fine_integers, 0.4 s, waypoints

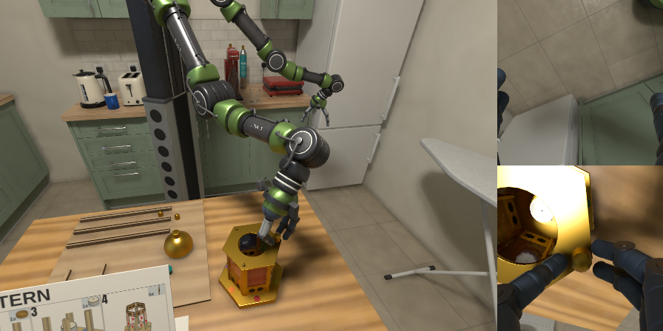R 549 -567 1021, 1 1 -100, 54 84 2, 22, tips 0 -20 145, 12 19 146, -12 19 146. L 568 399 953, 0 0 -100, -100 0 0, 126, tips 0 75 145, 12 -74 147, -12 -74 147. Base. Camera 601 -964 1484, -26 80 -54, 95 31 1
54886,-56685,102139,8757,30145,248,2154,0,-2006,14542,1152,1852,14624,-1151,1865,14616,56843,39911,95276,22199,-22227,-36,12610,0,7519,14543,1151,-7409,14653,-1152,-7409,14653,0,0,0

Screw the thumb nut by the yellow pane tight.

54816,-56686,102185,-8401,30313,127,1367,0,-1524,14554,1151,1467,14626,-1151,1477,14617,56793,39916,95288,22205,-22233,-41,12610,0,7519,14542,1152,-7410,14652,-1152,-7410,14652,-7,-6,3
